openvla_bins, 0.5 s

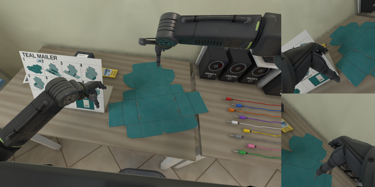R 77 -160 573, 0 57 82, 9 -82 56, 81, tips 13 -10 103, 18 89 104, 3 90 105, -11 90 102, -24 88 86. L -178 13 593, 20 56 80, -13 83 -55, 81, tips 13 10 103, 18 -89 104, 3 -90 105, -11 -90 102, -24 -88 86. Base. Head 5 55. Camera 1484, 0 -57 -83

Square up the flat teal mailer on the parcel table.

128 128 128 128 128 128 255 128 128 128 128 128 128 128 128 128 128 128 128 128 128 128 197 101 160 135 133 147 255 128 128 128 128 128 128 128 128 128 128 128 128 128 128 128 128 128 128 128 128
